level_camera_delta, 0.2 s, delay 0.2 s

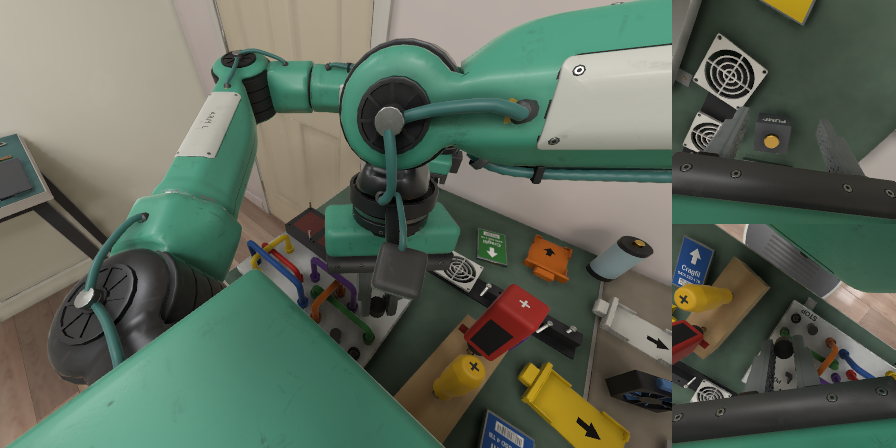R 47 267 134, 1 98 -18, -100 1 -3, 19. L 206 364 450, 0 100 -1, 33 1 94, 72. Base. Camera 476, 0 71 70, 100 0 0

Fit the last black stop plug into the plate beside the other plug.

R481596501500497500481 L500500500500500500500 B500500500
